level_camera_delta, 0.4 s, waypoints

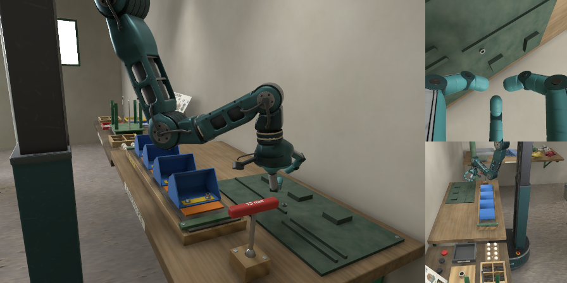R 199 271 694, 39 72 58, 24 -69 69, 24, tips 0 -21 137, 18 10 136, -18 10 136. Base. Camera 1242, 1 26 97, 100 -4 0

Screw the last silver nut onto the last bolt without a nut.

R503525521465418517501t500500500i500500500m500500500 B500500500
